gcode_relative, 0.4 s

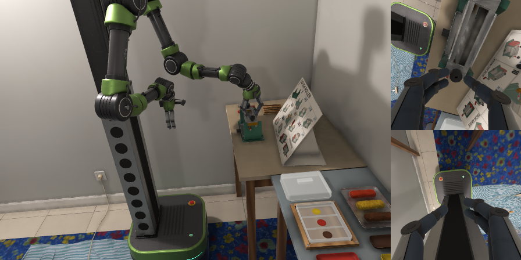R 145 -16 962, -1 -4 -100, 0 -100 4, 28, tips 0 -23 146, 12 22 147, -12 22 147. L 554 18 957, -1 -1 -100, 97 26 -1, 26, tips 0 23 146, 12 -20 147, -12 -21 147. Base. Camera 362 -1308 1659, -7 86 -50, 99 1 -12

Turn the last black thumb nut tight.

T1 G91 G1 X0.0 Y0.0 Z0.0 A0.0 B0.0 C0.0 S28.7
T2 G91 G1 X-0.4 Y0.1 Z0.4 A0.0 B-0.1 C46.1 S31.9
T2 M100 (thumb) 0.0 1.3 0.1
T2 M100 (middle) 0.0 -1.2 0.1
